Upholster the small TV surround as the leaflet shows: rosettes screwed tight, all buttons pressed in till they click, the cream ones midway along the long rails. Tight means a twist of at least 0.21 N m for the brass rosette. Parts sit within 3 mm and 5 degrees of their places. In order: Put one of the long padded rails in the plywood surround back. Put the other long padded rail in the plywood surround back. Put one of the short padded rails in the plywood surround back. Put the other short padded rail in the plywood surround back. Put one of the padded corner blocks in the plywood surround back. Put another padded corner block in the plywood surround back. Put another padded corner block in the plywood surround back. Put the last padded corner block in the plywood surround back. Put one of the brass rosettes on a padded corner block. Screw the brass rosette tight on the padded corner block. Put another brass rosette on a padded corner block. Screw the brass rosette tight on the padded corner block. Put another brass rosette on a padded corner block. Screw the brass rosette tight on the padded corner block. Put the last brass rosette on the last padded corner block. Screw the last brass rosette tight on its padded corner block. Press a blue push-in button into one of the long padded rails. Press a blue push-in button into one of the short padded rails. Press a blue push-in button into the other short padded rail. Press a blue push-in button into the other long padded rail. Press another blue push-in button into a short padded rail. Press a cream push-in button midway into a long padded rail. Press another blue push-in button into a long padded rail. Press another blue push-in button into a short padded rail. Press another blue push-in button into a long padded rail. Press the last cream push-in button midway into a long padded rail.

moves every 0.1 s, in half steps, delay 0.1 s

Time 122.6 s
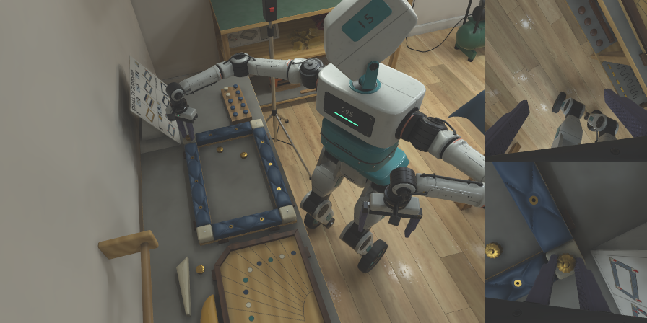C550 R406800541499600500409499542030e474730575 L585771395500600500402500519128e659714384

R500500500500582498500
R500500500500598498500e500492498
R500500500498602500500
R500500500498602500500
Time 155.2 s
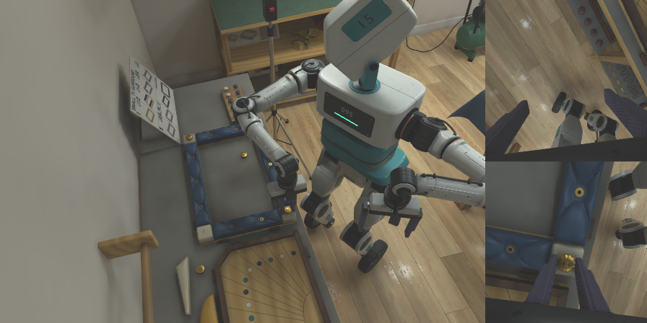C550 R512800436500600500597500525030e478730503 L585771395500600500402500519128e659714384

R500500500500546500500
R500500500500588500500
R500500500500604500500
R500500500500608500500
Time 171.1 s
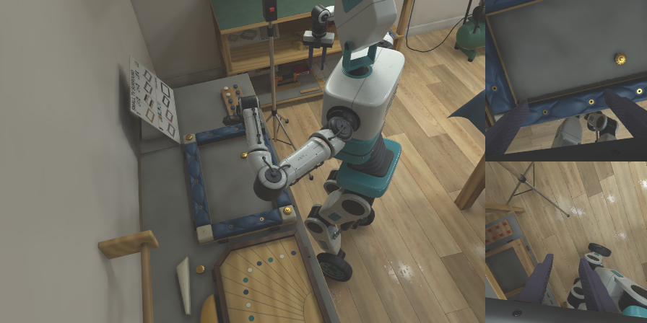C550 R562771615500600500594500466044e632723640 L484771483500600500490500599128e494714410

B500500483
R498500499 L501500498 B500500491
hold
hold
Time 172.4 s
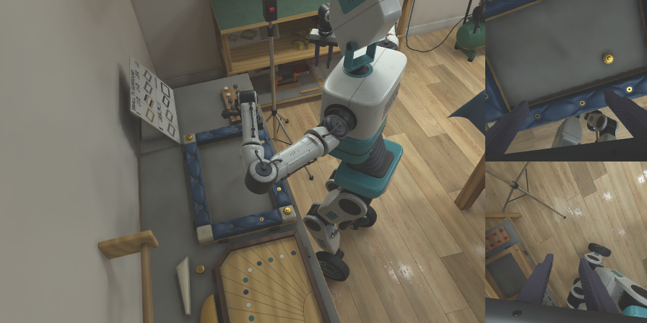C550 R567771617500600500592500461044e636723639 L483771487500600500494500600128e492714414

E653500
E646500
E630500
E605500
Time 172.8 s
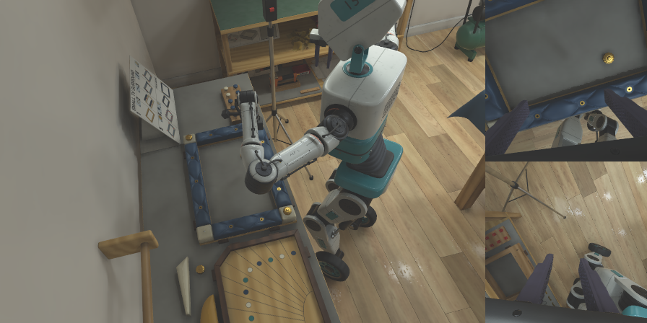C550 R567771617500600500592500461044e636723639 L483771487500600500494500600128e492714414

E573500
hold
hold
hold
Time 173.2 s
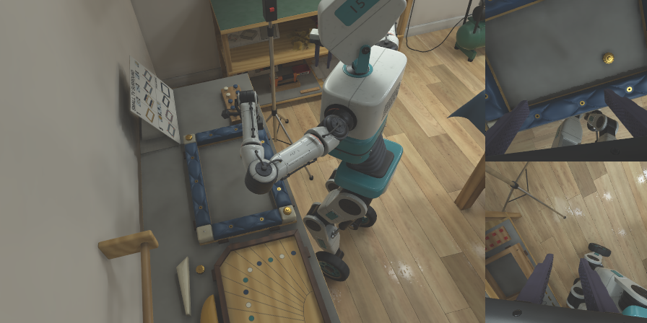C550 R567771617500600500592500461044e636723639 L483771487500600500494500600128e492714414

hold
hold
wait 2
L485502473500478500460
L470504443500456500460
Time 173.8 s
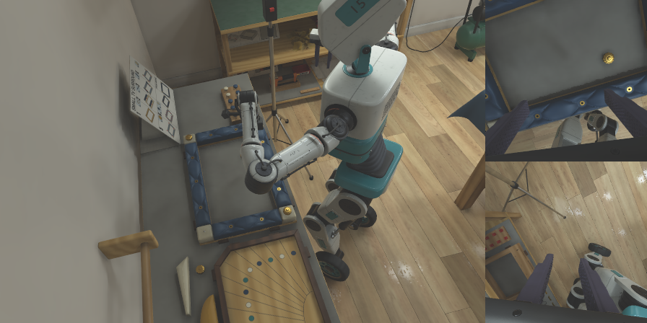C550 R567771617500600500592500461044e636723639 L483771487500600500494500600128e492714414

L461506422500440500460
L455508414500432500460
L452510410498430500460
L452510408498428500460
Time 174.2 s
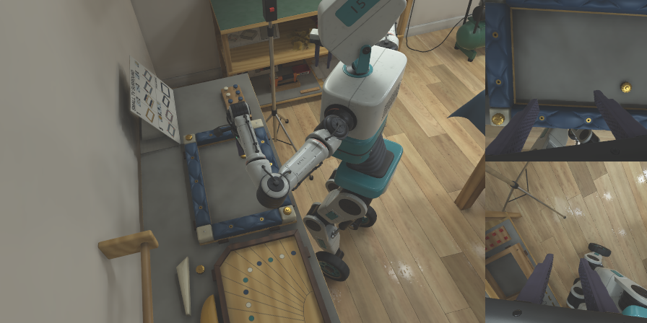C550 R567771617500600500592500461044e637723639 L474772470501600501448500585088e504723401

L452510408498428502460
L452512408498428502460
L452514408498428500500e533524483
L450514408498428500500
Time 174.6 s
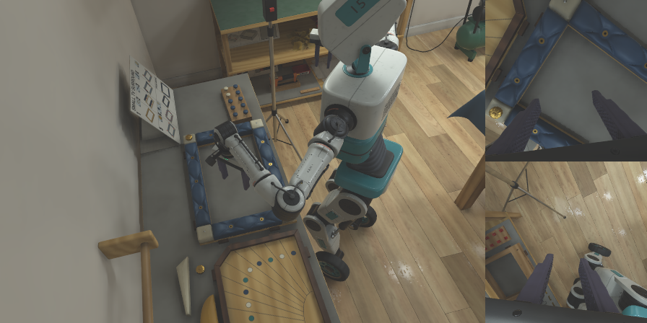C550 R567771617500600500592500461044e637723639 L463775449501600501411500545080e513728396

L450514410498428502477
L452518408498428502500
L452520408498428502500
L450520410498428502500
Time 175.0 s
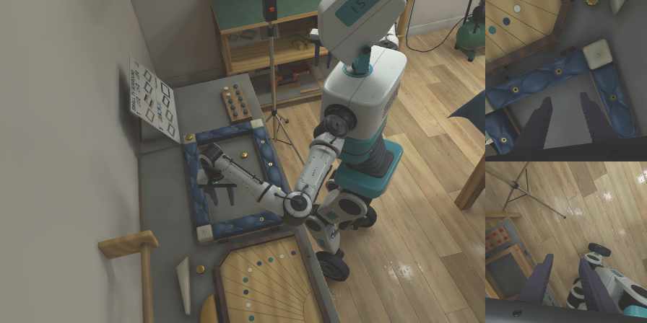C550 R567771617500600500592500461044e637723639 L452779429501600501400501491046e516730394

L450524410498428502500
L450526410498428502500
L450528408498428502500e480496511
L450528410498430502500e471494515
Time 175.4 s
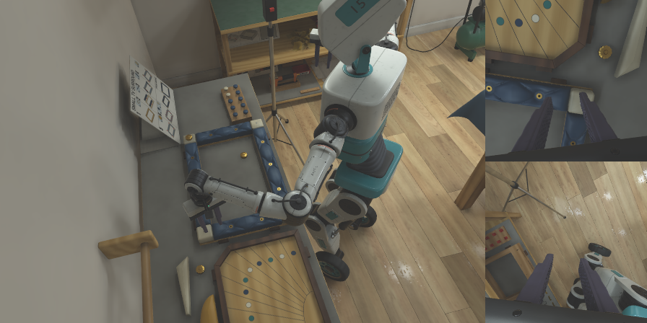C550 R567771617500600500592500461044e637723639 L442784408501600501421501439046e513729395

L451526418498434502500
L457528428498442502500
L464540442498454502500
L472552457498466502500
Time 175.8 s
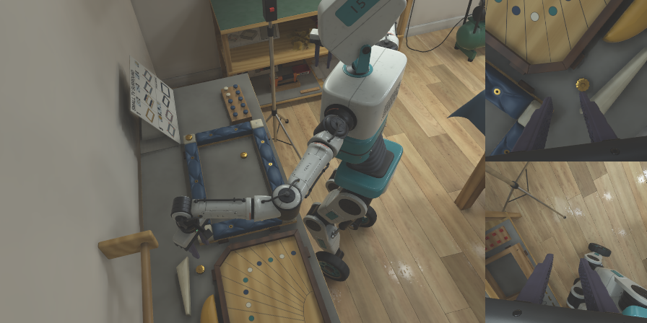C550 R567771617500600500592500461044e637723639 L433791391501600502458502409046e506725400

L483558477496480502500
L492554492
L496534498
hold
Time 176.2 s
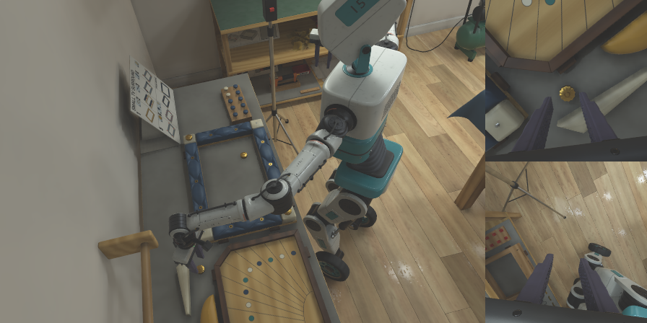C550 R567771617500600500592500461044e637723639 L430802386501600500470500405046e502725402

hold
hold
L500520500500500502500
L502540498
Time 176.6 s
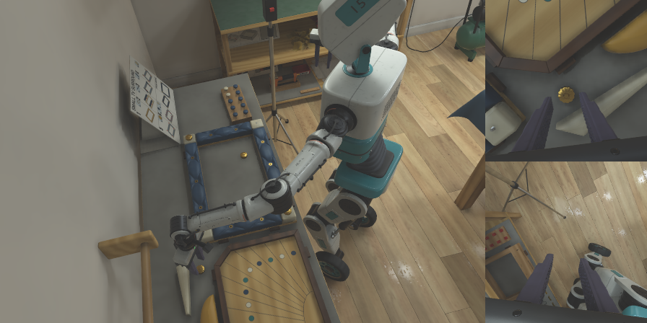C550 R567771617500600500592500461044e636722639 L430803386500600500469500405046e502725402

L504540498
L500528500
L500514502
L500504500
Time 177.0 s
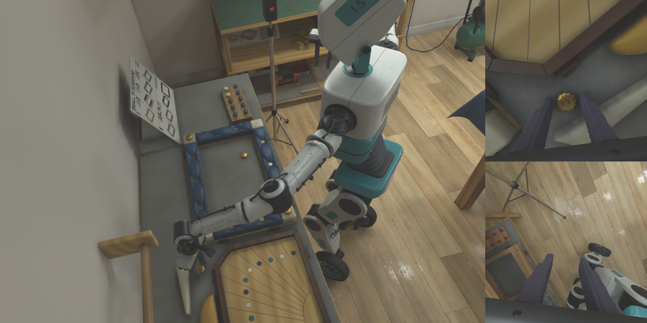C550 R567771617500600500592500461044e636722639 L430811386500600500469500405046e501725403

hold
L500500500500500500460
L500500500500500500460
L500500500500500500460
hold
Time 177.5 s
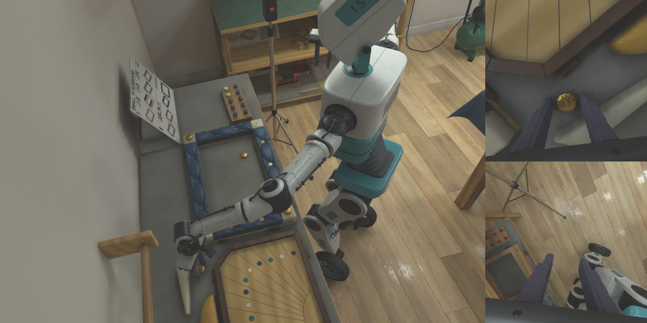C550 R567771617500600500592500461044e636722639 L430811386500600500470500405046e501725403

L500500500500500500460
L500500500500500500490
L500500500500500500490
L500500500500500500490
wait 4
L500472500
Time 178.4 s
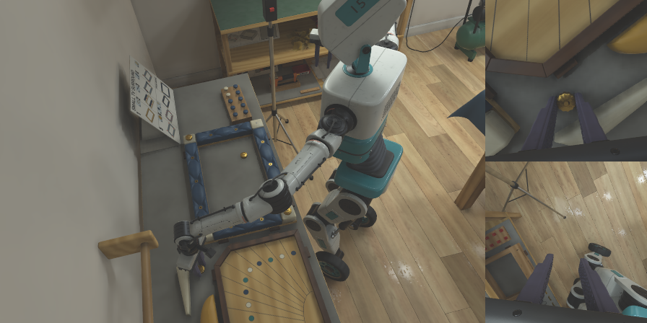C550 R567771617500600500592500461044e636722639 L430811386500600500470500405031e501725403

L500442502
L501426514502506500500
L503424526500514500500
L504446546500524500500
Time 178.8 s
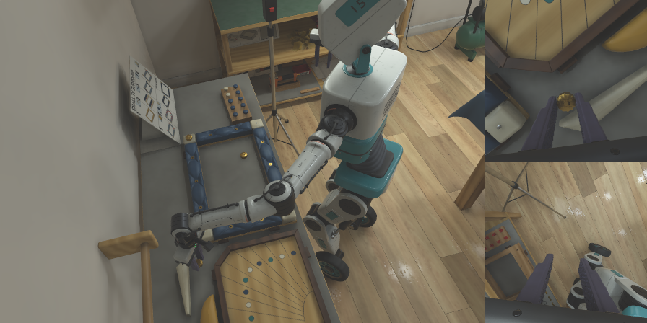C550 R567771617500600500592500461044e636722639 L430797389499600500465500406031e505725400

L507474564500534498500
L509492584500544498500
L510500596500550498500
L509500584502544498500
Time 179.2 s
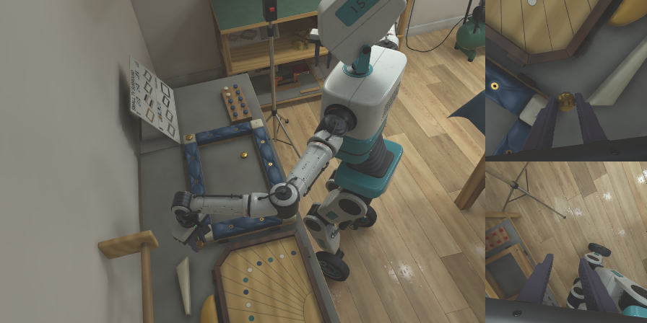C550 R567771617500600500592500461044e636723639 L432793406499600499437499422031e507725399

L505500562502532498500
L503500532502518500500
L502500510
hold
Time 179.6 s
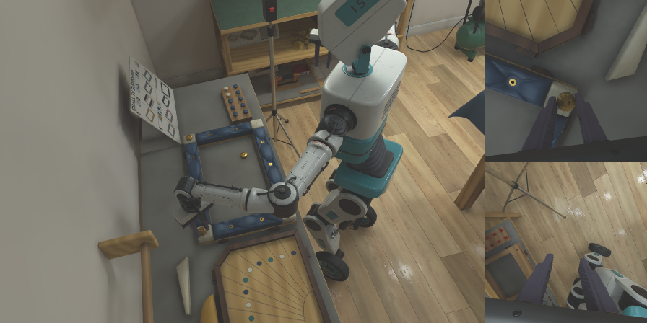C550 R567771617500600500592500461044e636722639 L433793415500600500426500433031e507725399

hold
L500510512
L501520522500500498500
L501522516
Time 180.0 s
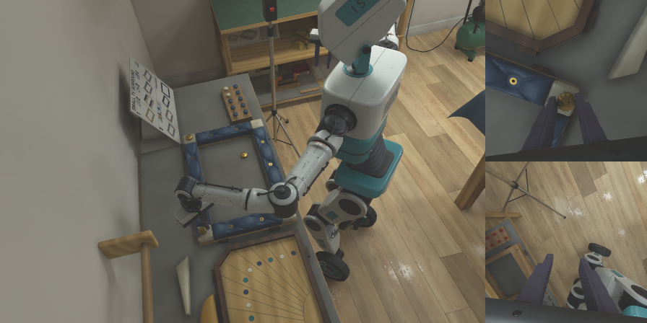C550 R567771617500600500592500461044e636722639 L433796417500600500426500433031e506725400

L500518506
L500514502
L500512500
L500508500
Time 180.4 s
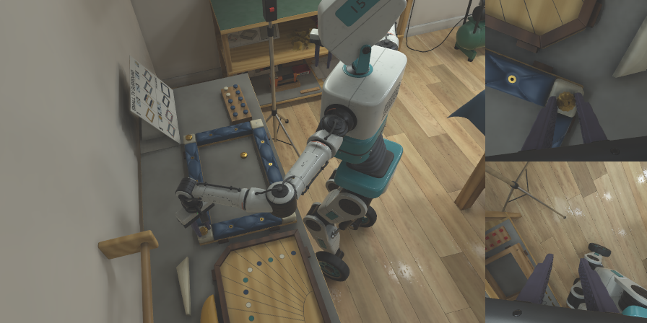C550 R567771617500600500592500461044e636722639 L433798418500600500426500433031e506725400

hold
hold
L500510500500544500500
L500510500500586500500
L502510498500602500500
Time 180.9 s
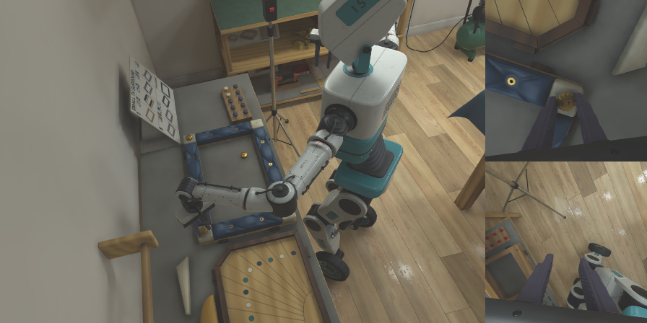C550 R567771617500600500592500461044e637722639 L433798418500600500413500451031e506725400

L502510498500604498500
L502510496500604498500
L502510496498604500500
L502510496498604500500
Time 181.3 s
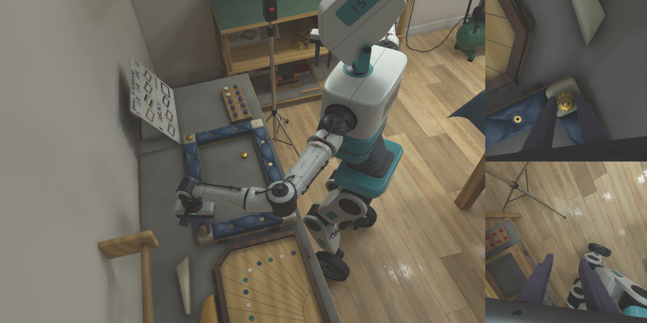C550 R567771617500600500592500461044e637723639 L433798419500600501404500526031e506725400

L502510494498604498500
L502510494498604498500
L502510494498604500500
L502510494498604500500
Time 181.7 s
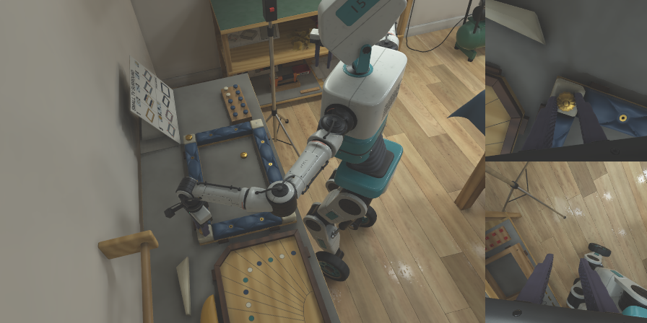C550 R567771617500600500592500461044e637722639 L433798419500600500442499582031e505725400

L502510494498604498500
L502510494498604498500
L502510494498604498500
L502510496498604500500
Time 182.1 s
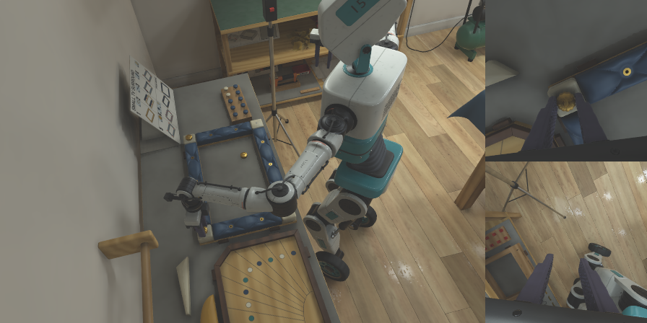C550 R567771617500600500592500461044e636723639 L433798418499600500527500596031e506725400

L502510496498604500500
L504510496498604498500
L504510494498604498500
L502510494498604498500
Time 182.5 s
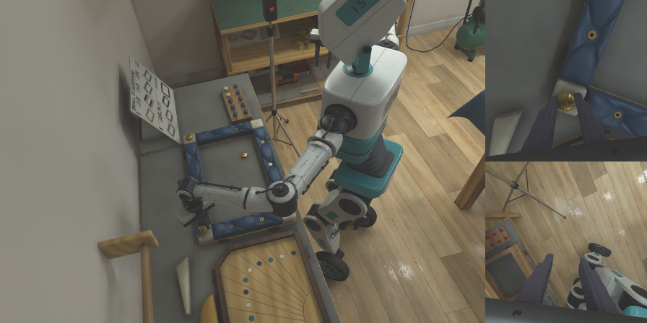C550 R567771617500600500592500461044e636722639 L433798419499600500582501558031e506724400

L502510494498604500500
L502510496498604500500
L502510496498604498500
L502510496500604498500
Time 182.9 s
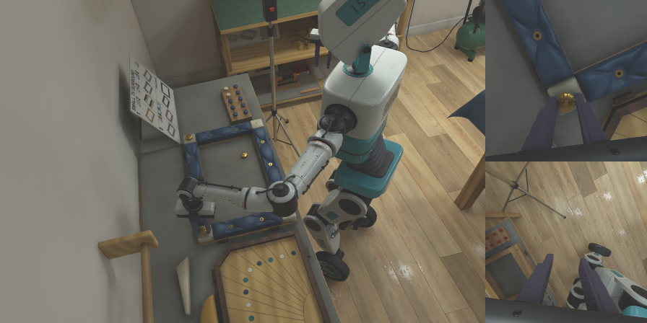C550 R567771617500600500592500461044e636722639 L433798418499600500599501483031e506724400

L502510496500604500500
L502510494498604500500
L502510494498606500500
L502510494498604498500
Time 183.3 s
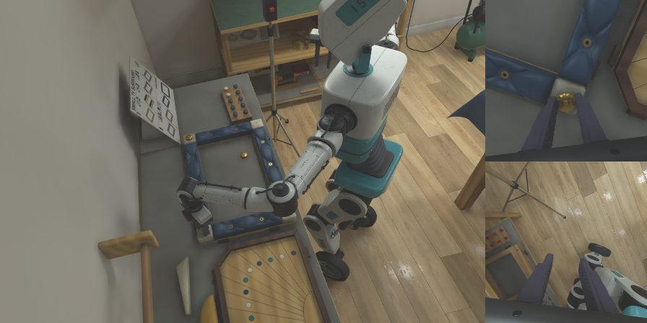C550 R567771617500600500592500461044e636722639 L433798419499600501549501413031e506724400

L502510494498596498500
L500508496498560500500
hold
L500506494498504500500
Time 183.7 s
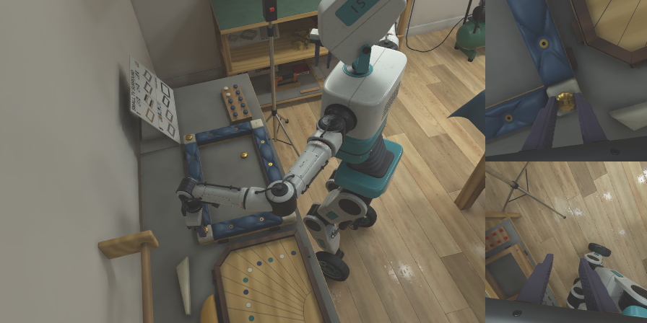C550 R567771617500600500592500461044e636723639 L433799419500600501496501400031e505724400

hold
L502506494498500500510
L502506494500500500509
hold
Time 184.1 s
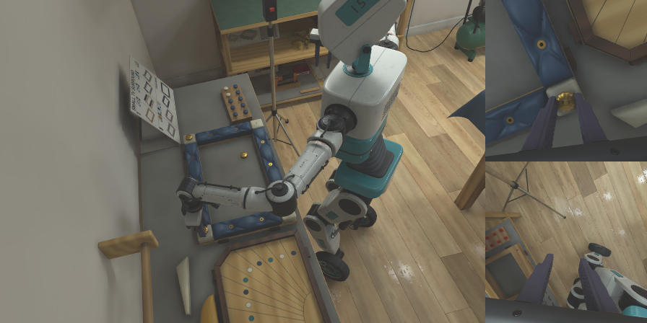C550 R567771617500600500592500461044e636723639 L433799419500600501495501400033e506724400

hold
L500500500498494500500
L500500500498454500500
L500500500500414500500
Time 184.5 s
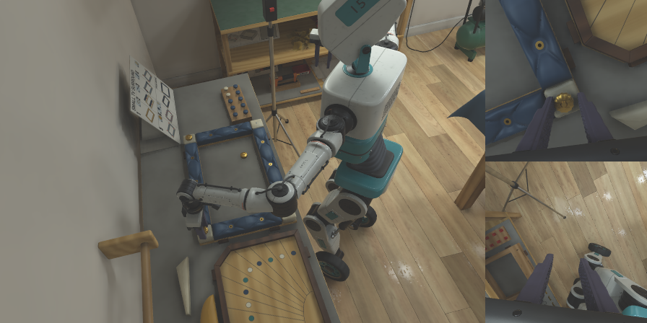C550 R567771617500600500592500461044e636722639 L433800418500600500502500400040e506724400

L500500498500396500500
L500500498500392500500
L500498500500392500500
L500500500500392500500
